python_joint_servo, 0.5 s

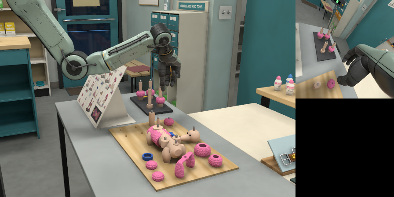R joints 13 26 90 32 -94 -51, 671 -15 965, 0 1 -100, 68 73 0, 55, tips 19 19 149, 31 93 150, 8 93 150, -13 48 80. Torso joints 718. Camera 206 -1209 1327, 29 90 -32, 95 -30 0
arm.servo_j([0.226, 0.450, 1.563, 0.556, -1.644, -0.897])
arm.gripper.move(0.055)
arm.move_thumb(0.019, 0.019, 0.149)
arm.move_index(0.031, 0.093, 0.150)
arm.move_middle(0.008, 0.093, 0.150)
arm.move_ring(-0.013, 0.048, 0.080)
torso.move(0.718)

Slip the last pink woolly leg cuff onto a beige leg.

arm.servo_j([0.380, 0.431, 1.557, 0.428, -1.498, -0.681])
arm.move_index(0.031, 0.094, 0.150)
arm.move_ring(-0.014, 0.048, 0.079)
